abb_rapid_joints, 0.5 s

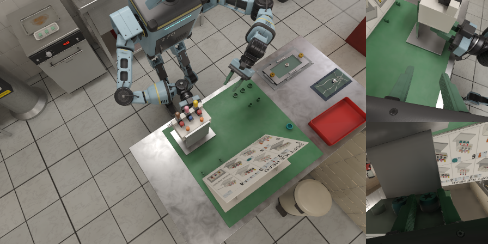R joints 82 40 -84 114 -27 -83 -86, 608 -190 122, 99 -16 -1, 16 99 0, 36. L joints 116 27 -80 81 110 -64 -28, 586 15 221, 11 -65 -75, -98 -18 0, 45. Torso joints 439. Base. Camera 968 -447 1180, -34 16 -93, 55 83 -6
T_ROB_R: MoveAbsJ [82.3,40.0,-84.4,113.9,-26.9,-82.8,-86.4], vmax, fine, tool0;
T_ROB_R: g_MoveTo 35.8;
T_ROB_L: MoveAbsJ [115.9,27.2,-80.1,81.2,109.6,-64.1,-28.0], vmax, fine, tool0;
T_ROB_L: g_MoveTo 44.5;
Set_torso [439.0];
Set_base [0.0,0.0,0.0];

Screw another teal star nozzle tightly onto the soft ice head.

T_ROB_R: MoveAbsJ [83.0,37.9,-83.7,109.8,-26.2,-80.7,-86.3], vmax, fine, tool0;
T_ROB_L: MoveAbsJ [115.8,27.2,-80.1,81.0,109.6,-64.2,-28.1], vmax, fine, tool0;
Set_base [-0.1,-0.2,0.0];
